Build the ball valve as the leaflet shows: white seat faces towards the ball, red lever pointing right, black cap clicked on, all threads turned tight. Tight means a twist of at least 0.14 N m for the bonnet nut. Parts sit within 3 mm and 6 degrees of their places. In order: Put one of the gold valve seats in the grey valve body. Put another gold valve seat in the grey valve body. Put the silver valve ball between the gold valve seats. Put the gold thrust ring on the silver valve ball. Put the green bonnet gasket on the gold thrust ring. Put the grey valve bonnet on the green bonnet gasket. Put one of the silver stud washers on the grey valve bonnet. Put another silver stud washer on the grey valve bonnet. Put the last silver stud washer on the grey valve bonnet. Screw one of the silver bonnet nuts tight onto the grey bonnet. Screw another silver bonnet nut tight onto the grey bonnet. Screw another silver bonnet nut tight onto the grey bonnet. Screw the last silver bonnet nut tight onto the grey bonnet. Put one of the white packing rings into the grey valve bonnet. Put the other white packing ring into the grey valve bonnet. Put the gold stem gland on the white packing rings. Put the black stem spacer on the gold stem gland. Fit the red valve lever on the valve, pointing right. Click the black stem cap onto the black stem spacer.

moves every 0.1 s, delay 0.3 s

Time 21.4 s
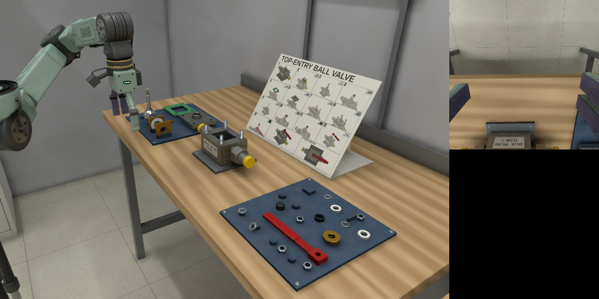C527 R438598471500600500449500586120e376558533

hold
B503498500
B511493500
B521485501
B531478501
B540472502
B546468502
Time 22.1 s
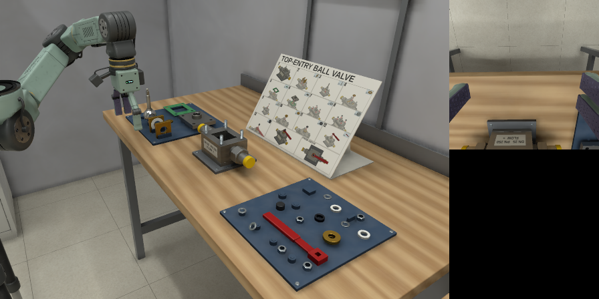C527 R441598471500600500449500586120e378558533

B550465502
B552463502
B551464502
B549466501
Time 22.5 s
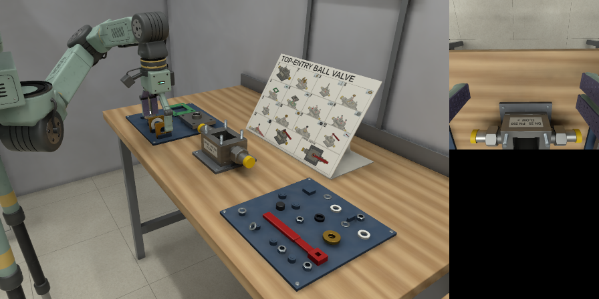C527 R462598470500600500449500586120e397558532

B543470501
B536474501
B527480501
B518487501
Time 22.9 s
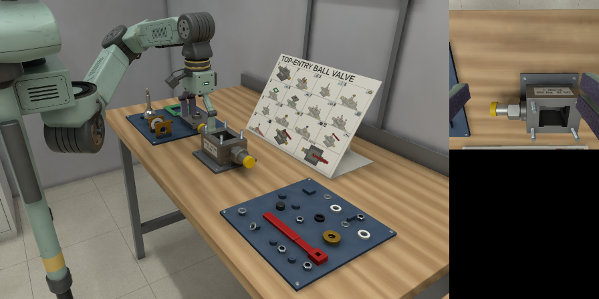C527 R489598468500600500448500586120e424558530

B508495501
hold
hold
hold
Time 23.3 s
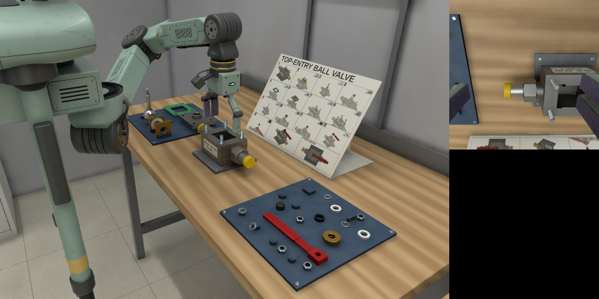C527 R502598468499600500448500585120e439558529

hold
hold
hold
R497501504500492500460
R492502510500482500460
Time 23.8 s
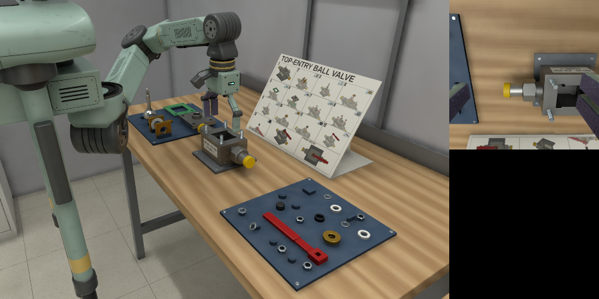C527 R502598468500600500448500585120e439558529

R484502519500470500460
R478501528500460500460
R474500533500456500460e442490493
R471499537500452500460e437489487
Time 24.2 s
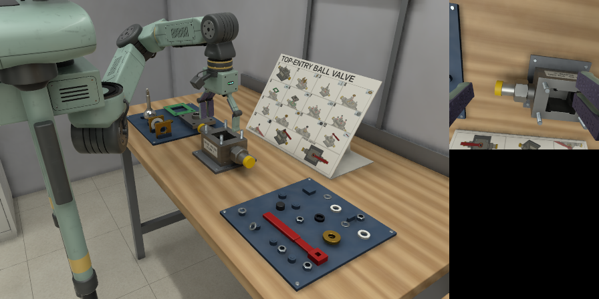C527 R499598471500600500433500574110e435557529

R471500536500452500460e446501489
R471501536500452500460e453509491
R471502538500452501460
R471502537500452501460e458509487
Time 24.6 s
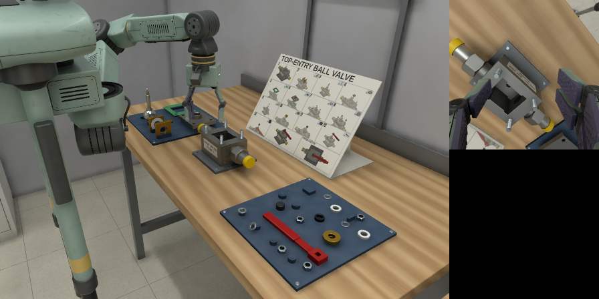C527 R488598486500600500401500515074e411554526

R471503536500452500500e461509484
R471505537501452500500e462501478
R471505537501451501500e464493473
R471506537500451501500e471504481
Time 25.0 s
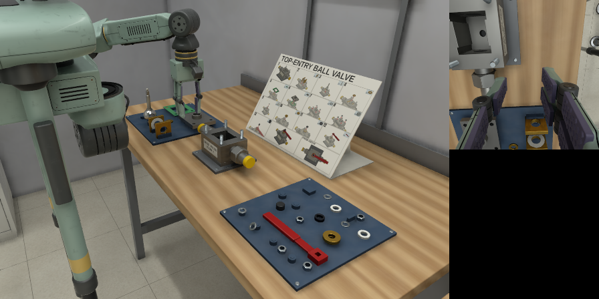C527 R475599502500600499417500445038e391558521

R471508537500453500500e475508484
R471510536500453500500e477500480
R473513534501454501500e481496480
R477517530501458501500e486509491
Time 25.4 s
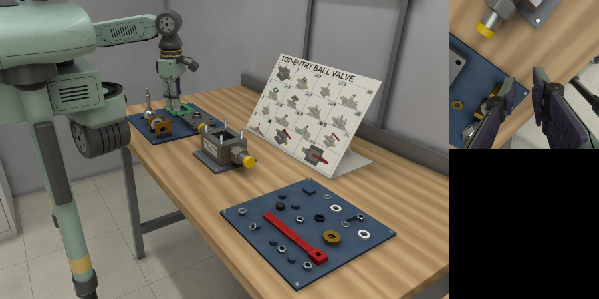C527 R462602518500600499475499403021e375559512

R484519521501468500500e491515498
R491520512501479500500
R497517504501491500500
R500513500500498500500
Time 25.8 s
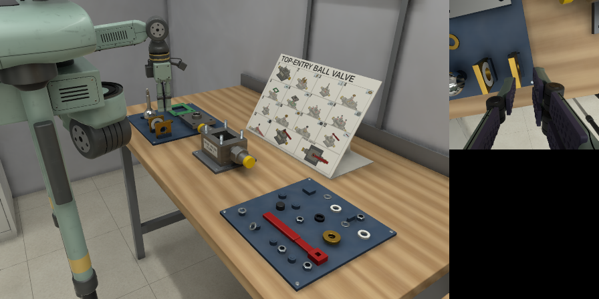C527 R451608532500600499540499409020e367561505

R500508499
hold
hold
hold
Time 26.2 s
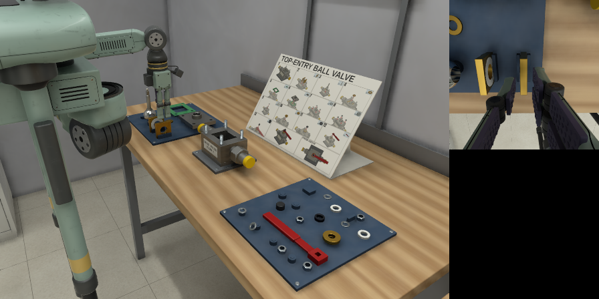C527 R449615534500600499552499414020e364564505

R500504501
R499509501501499500500
R499511501
R500510500
R500508500
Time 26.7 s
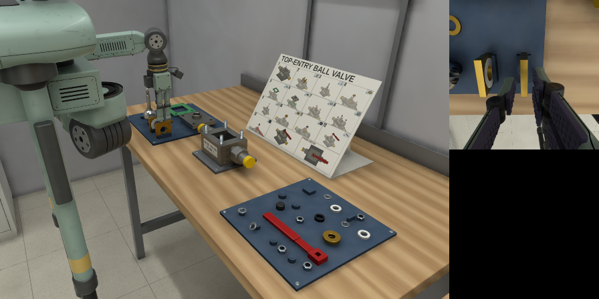C527 R449617534500600500552500414021e364565505

R500505500
R500503500
hold
hold
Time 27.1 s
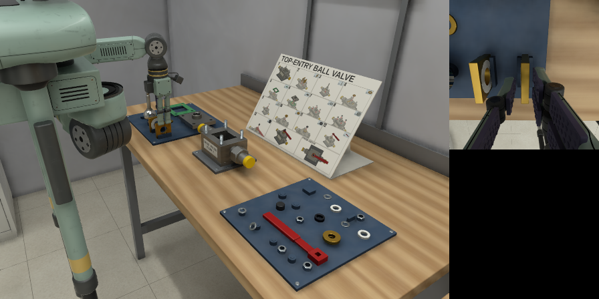C527 R449621534500600500552500415020e364567505

R500499500500500500488
hold
hold
hold
hold
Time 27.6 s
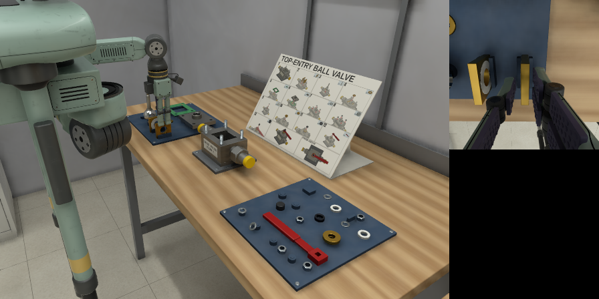C527 R449621534500600500552500415020e364567505

hold
R500490500
R501479499
R507471495
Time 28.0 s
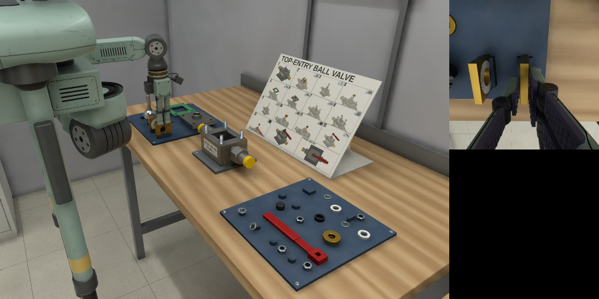C527 R449621534500600500552500415011e363567505

R514469490
R525468482e520484511
R535470474e529490521
R541475469e536492526
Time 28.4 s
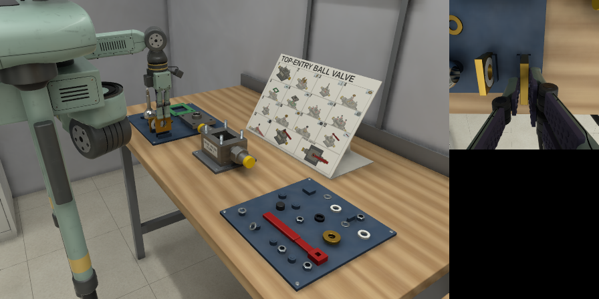C527 R450614533500600500552500415011e365563505

R544478467e542493528
R545480466e548498530
R546482466e552496526
R546484467e556496523
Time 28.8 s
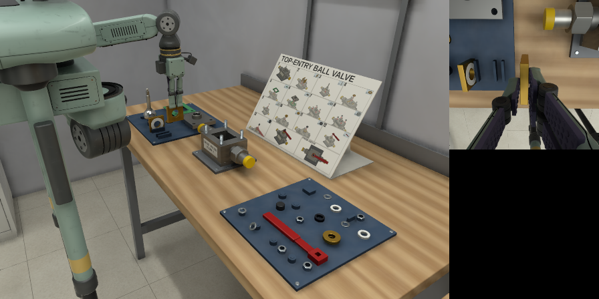C527 R464601523500600501552501415011e376558512

R546486466e555490515
R546489465
R543494468e551488503
R535502474e546502507
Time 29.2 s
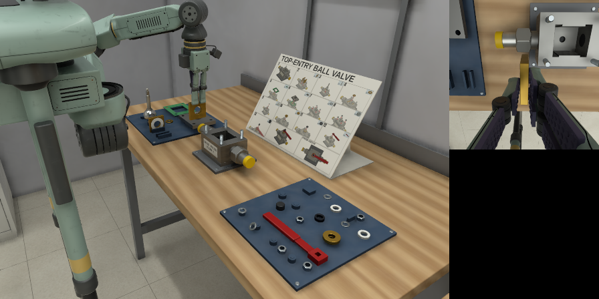C527 R484593508500600501552501415011e399556524

R525511482e531506506
R513516491
R504519497
R501521500
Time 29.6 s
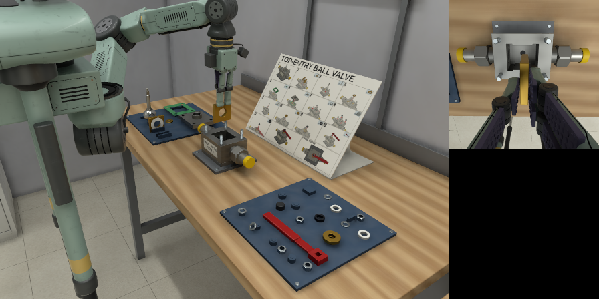C527 R503591494499600501552501415011e422552527

R500519501
R500511501
R499503500
hold
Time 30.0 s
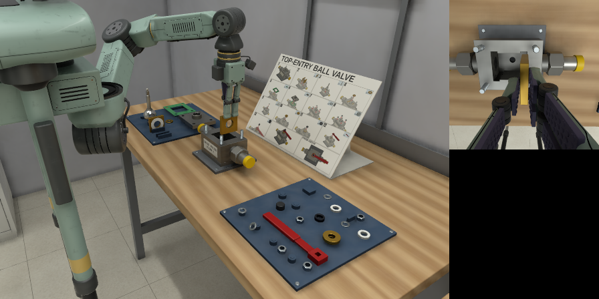C527 R506599492500600501552501415011e426554528

hold
R500499500
hold
hold
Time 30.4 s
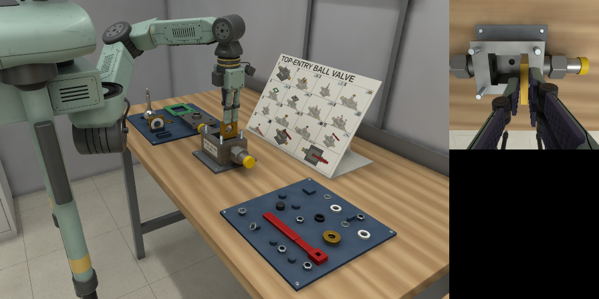C527 R506602492500600501552500415011e425555529

R499501500501501500500
R499502501
R499504501
R500505500
R500505500
R500503500
R500501500
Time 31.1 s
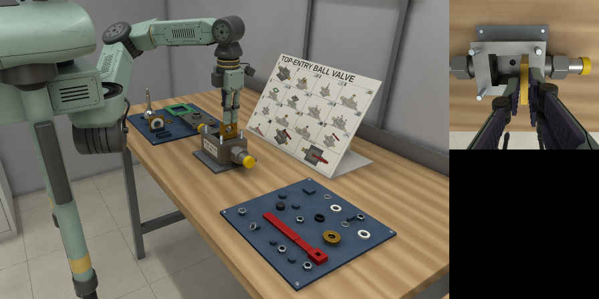C527 R506603492500600501552501414011e425556529

hold
hold
R500505499
R500511499
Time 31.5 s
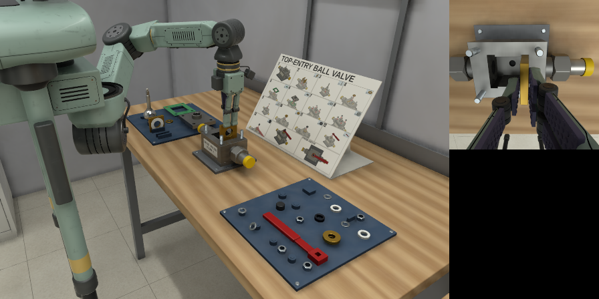C527 R506605492500600501552501414011e425556529

R500514500
R500514501
R500515500
R500514500
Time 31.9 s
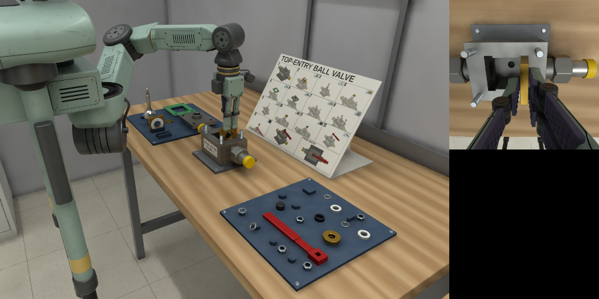C527 R506608492500600501552501414011e425557530

R500511500
R500506500
hold
R500500500
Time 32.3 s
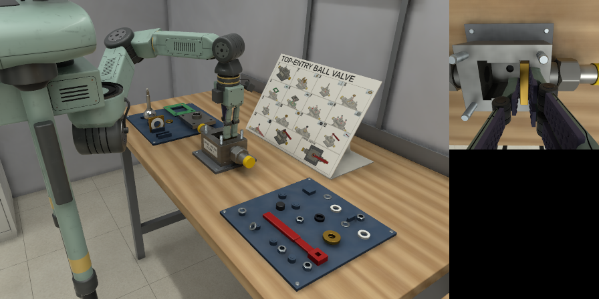C527 R506615492500600501552501414011e425560531

hold
hold
R500500500500500500506
hold
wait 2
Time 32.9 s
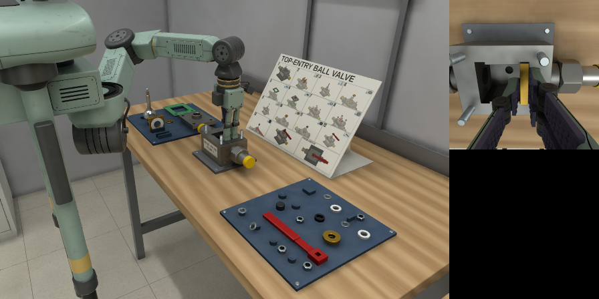C527 R506616492500600501552501414011e425561531

hold
hold
R499491501
R498482502500500500503
R492478506
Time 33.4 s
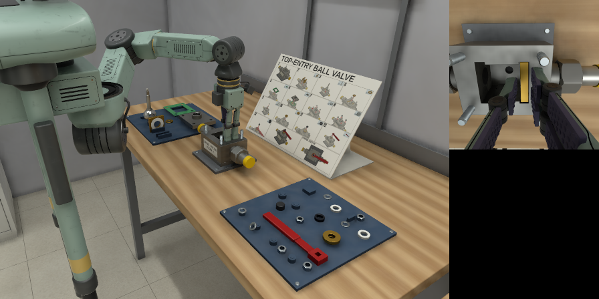C527 R506616492500600501552501414017e425561531

R484479513
R472482524
R462487533
R455492538e448519496
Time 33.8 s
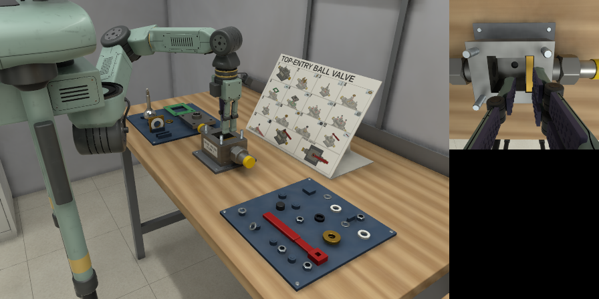C527 R503609494500600502552501414020e423559530

R452496540e447520492
R452499540e445506481
R453501540500500501500e448501476
R452503540e452498472
